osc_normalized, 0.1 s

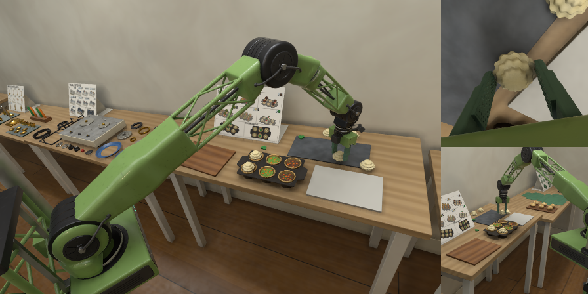R 1060 -38 47, 0 0 -100, -14 -99 0, 56. Base. Camera 264 -588 822, 32 75 -58, 85 -50 -18

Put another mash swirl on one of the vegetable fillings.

[-0.131, 0.063, 0.027, 0.001, -0.003, 0.027, 0.12, 0.000, 0.000, 0.000]
